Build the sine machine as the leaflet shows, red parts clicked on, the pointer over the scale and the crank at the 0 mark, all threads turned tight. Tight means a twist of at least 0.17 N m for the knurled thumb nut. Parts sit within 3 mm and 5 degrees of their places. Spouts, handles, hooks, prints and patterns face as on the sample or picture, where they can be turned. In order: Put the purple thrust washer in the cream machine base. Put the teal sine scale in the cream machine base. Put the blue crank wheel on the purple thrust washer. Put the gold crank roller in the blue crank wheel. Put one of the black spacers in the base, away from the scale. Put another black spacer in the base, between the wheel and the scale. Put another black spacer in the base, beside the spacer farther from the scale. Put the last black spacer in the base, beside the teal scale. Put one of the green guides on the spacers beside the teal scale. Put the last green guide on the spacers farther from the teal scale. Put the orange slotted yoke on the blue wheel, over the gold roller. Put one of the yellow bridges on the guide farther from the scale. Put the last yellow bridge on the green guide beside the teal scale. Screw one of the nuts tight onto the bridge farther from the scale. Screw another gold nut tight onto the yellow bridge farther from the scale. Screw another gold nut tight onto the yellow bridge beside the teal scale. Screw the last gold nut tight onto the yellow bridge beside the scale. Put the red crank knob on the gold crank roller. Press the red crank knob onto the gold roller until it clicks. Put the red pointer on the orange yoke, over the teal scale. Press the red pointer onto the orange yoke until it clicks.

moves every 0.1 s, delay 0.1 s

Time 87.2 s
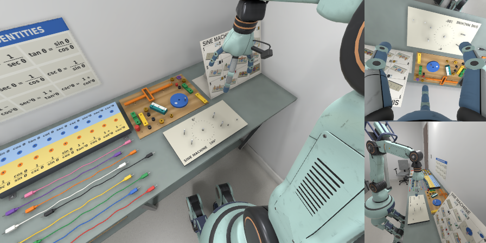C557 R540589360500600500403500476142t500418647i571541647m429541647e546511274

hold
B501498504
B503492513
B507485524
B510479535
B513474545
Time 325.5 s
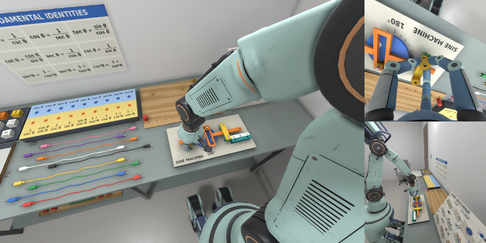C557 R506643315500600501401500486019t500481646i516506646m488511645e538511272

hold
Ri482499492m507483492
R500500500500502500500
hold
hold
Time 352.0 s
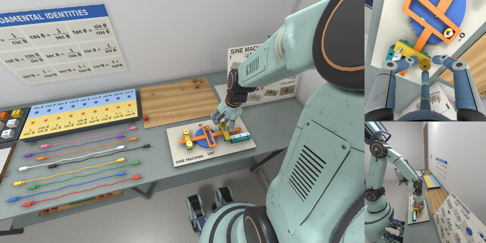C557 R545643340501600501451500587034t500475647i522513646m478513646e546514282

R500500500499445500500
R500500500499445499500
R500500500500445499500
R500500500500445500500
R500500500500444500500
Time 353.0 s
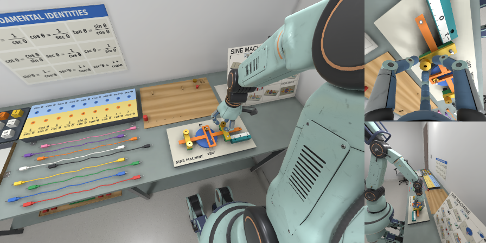C557 R545643340500600500440500420031t500477647i521512647m479512647e546514282

R500500500500466499500t500505500i495497500m505497500
R500500500500484500500t500503499i495497498m504497498
Rt500507497i491495496m509494496
Rt500511494i486492492m514492492
R500500500500500500500t500513493i484491491m516491491
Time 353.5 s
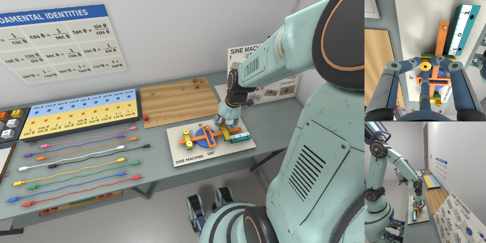C557 R545643340500600501478501402019t500482646i515509646m485509646e546514282

Rt500508496i490494495m510495495
R500499500500504500500
R500499500500525500500
R500499500500547500500
R500499500500556501500t500509496i489495494m510493494
R500499500500559501500t500510495i487494493m511492493
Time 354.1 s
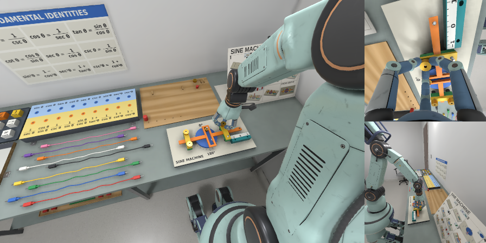C557 R545643340501600500445501416019t500482646i516508646m486509646e546514282

R499499500500559500500t500511495i485493492m513491492
R499499500500559500500t500512495i484493492m514490492
R500499500501559500500m513491492
R500499500501559500500t500512494i484494492
R499499500500559501500
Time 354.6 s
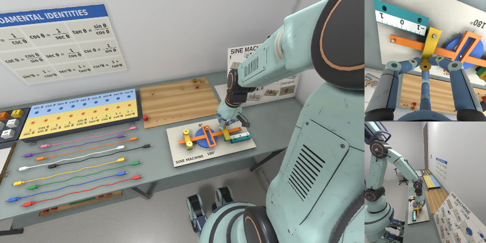C557 R545643340501600500401501512018t500483646i516508646m486509645e545514282

R499499500500559501500
R500499500500559501500
R500499500501560501500
R500499500500559500500
R499499501500559500500
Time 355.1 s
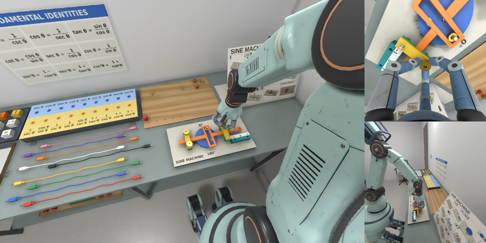C557 R545643340500600500467500594018t500483646i515508646m485509646e546514282

R499499501500559500500m513490492
R500499500501560501500
R500499500501559501500
R500499500500559500500
R500499500500559500500
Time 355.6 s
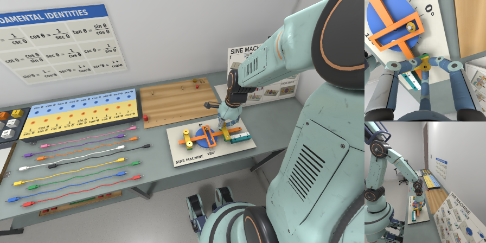C557 R545643340500600500578500563018t500483646i515508646m485508646e546514283

R500499500501559500500
R500499500501559500500
R500499500500559501500
R500499500500560501500
R500499500500560500500
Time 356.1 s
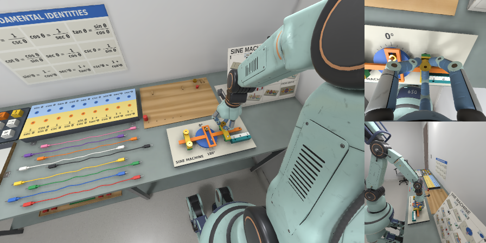C557 R545643340500600500595500470018t500483646i515508646m485508646e546514282

R500498500500559500500
R500498500501555500500t500509496i489495494m511492494
R499499500501540500500t500503499i496498498m504497498
R499499500500521500500t500499500i501500500m499500500
R500499500500508500500t500497500i502501500m497501500
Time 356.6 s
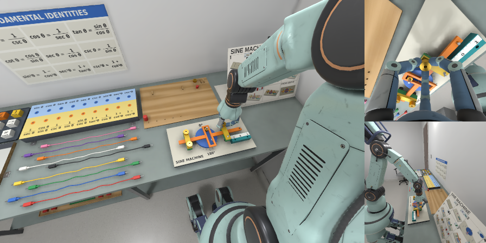C557 R545643340500600501523501403020t500482646i516509646m485509646e546514282

R500499500500502500500t500495500i503503500m495502500
Rt500494500i505504500m494503500
hold
R500500500500496500500
R500500500500477500500
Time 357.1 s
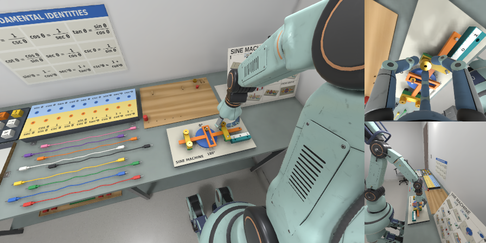C557 R545643340500600500519500402032t500476646i521512646m479512646e546514282

R500500500500456500500
R500500500500446500500
R500500500500445499500
R500500500500445499500
R500500500499445500500
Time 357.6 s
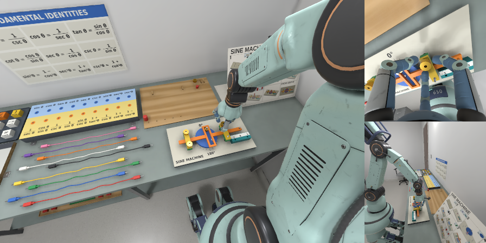C557 R545643340500600501581500442035t500475646i522513646m478513646e546514282

R500500500499446500500
R500501500500445500500
R500501500500444500500
R500500500500445499500
R500500500500445499500
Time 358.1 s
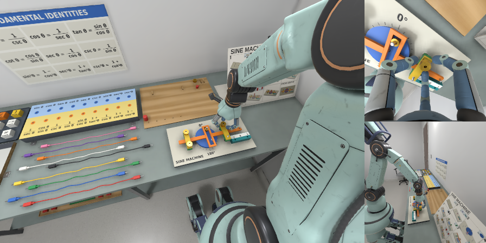C557 R545643340500600500587500550035t500475646i522513646m478513646e546514282

R500500500500445500500
R500500500500445500500
R500500500500445500500
R500500500499445499500
R500500500499445499500
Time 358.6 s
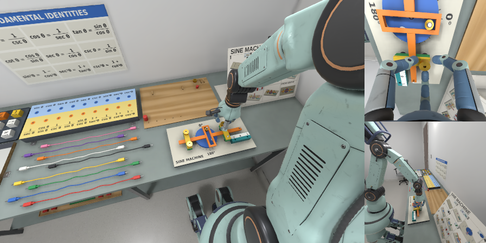C557 R545643340500600501501499600035t500475646i522513646m478513646e546514282

R500500500500446500500
R500500500500445500500
R500500500500445499500
R500500500500445499500
R500500500500445500500
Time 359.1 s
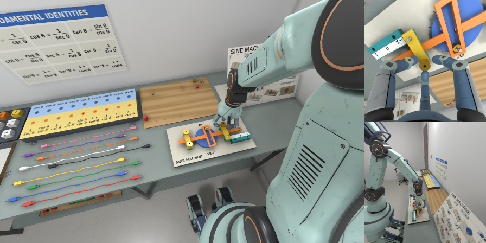C557 R545643340500600500420500560035t500475646i522513646m478513646e546514282

R500500500500445500500
R500500500500444499500
R500500500500445499500
R500500500499446499500
R500500500499445499500t500504500i496498500m504498500
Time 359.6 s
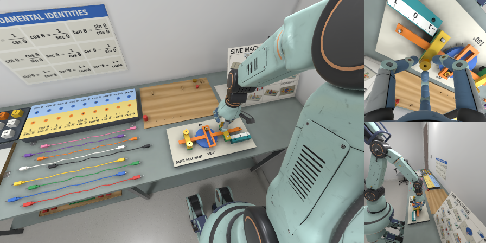C557 R545643340500600500412501452035t500475646i522513646m478513646e546514282

R500500500500445500500m508496500
R500500500500448500500i496498500m505497500
R500500500500465500500t500504500i496498500m504498500
R500500500500484500500i496498500m503498500
R500500500500495500500t500504500i496498500
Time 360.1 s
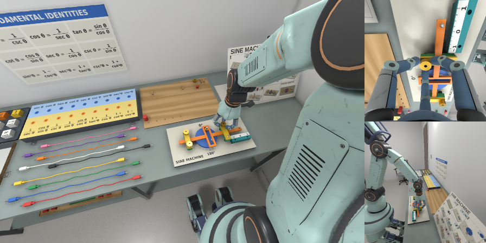C557 R545643340500600500474500403025t500479646i518511646m483510646e546514282

Rt500500499i498499499m502499499
Rt500504498i493496496m507496496
Rt500508496i488493493m513493493
R500500500500504500500t500509496i487492493m513493493
R500500500500525500500
R500500500500547500500
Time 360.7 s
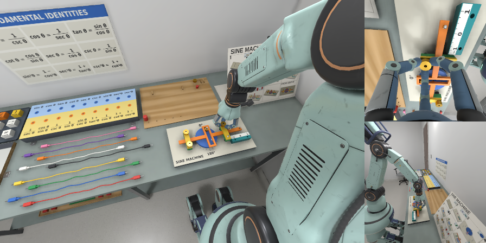C557 R545643340500600500476500403019t500483645i516509646m485508646e546514282

R501499500500556500500t500509496i486493493m513493493
R501499500501559500500t500510495i484492491m514492492
R500499499501559501500
R500499499500559501500
R500499499500559501500i485493492m514493492
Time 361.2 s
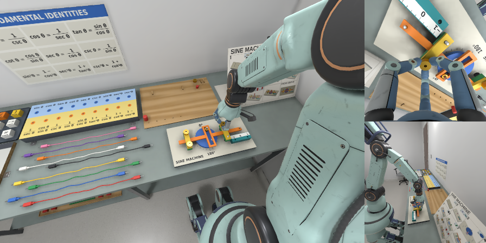C557 R545643340500600501405501468018t500483645i516508646m485507645e546514282

R500499499500559500500
R500499499500559500500
R499499500500559501500
R499499499500559501500
R499499499500559501500
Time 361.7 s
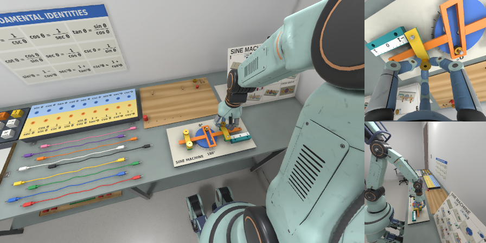C557 R545643340500600500429500571018t500483645i516509646m485507645e545514282

R499499500500559500500
R499499500500560500500
R498499500501560501500
R499499500501559501500
R499499501500558500500
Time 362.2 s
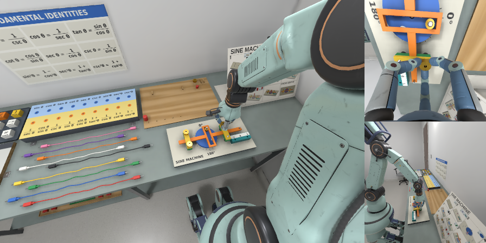C557 R545643340500600500543500590018t500483645i515509646m485508645e545514282

R499499501500559500500
R499499501501560501500
R499499501501559501500
R499499501501559500500
R499499501500559500500
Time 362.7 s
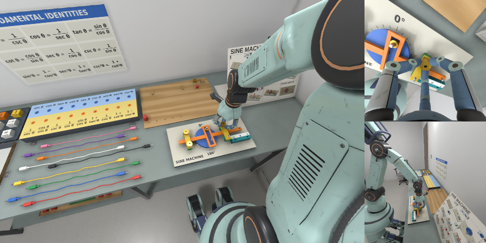C557 R545643340500600500599500513018t500483645i515509646m485508645e546514283

R500499501500560501500
R500499501501559500500
R500499501501558500500
R500499501500556500500t500507497i489494494m512495494
R500499501500539500500t500502499i496498498m504498498
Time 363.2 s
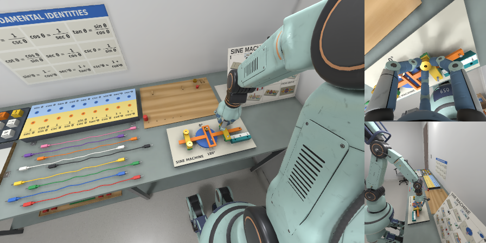C557 R545643340500600500556500417018t500483645i515509646m485508645e546514282

R500499501500521500500t500499500i501501500m499500500
R501499500500509500500t500497500i502501500m497501500
R501499500t500495500i503502500m496501500
hold
Rt500499500
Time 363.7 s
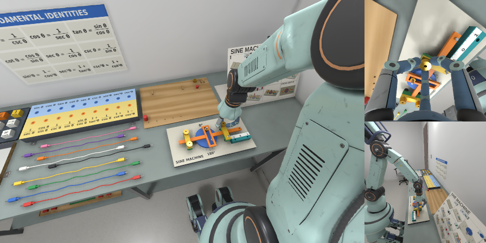C557 R545643340500600500519500402024t500480645i518510646m482509646e546514282

R500500500500496500500t500498500i502501500m497502500
R500500500500477500500t500498501i502501500
R500500500500456500500t500497502m498502501
R500500500500447500500
R500500500500445500500i501501501m499501501
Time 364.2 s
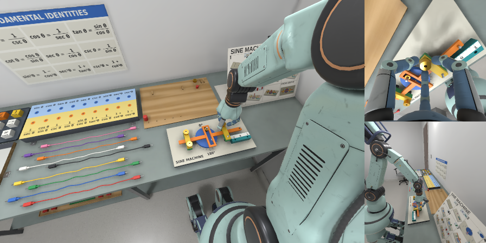C557 R545643340500600500559500420033t500476646i521512646m479512646e546514282

R500500500500445500500t500499500
R500500500500445499500
R500500500500445499500
R500500500500445500500
R500500500499444500500
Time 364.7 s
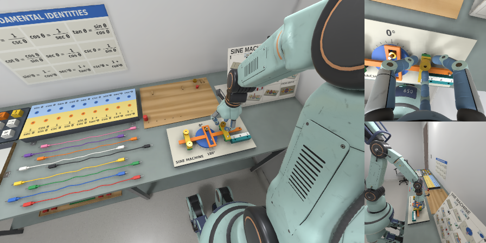C557 R545643340501600501600499499035t500475647i522513647m478512647e546514282

R500500500499445500500
R500500500500445500500
R501500500500445500500
R500500500500445499500
R500500500500446499500
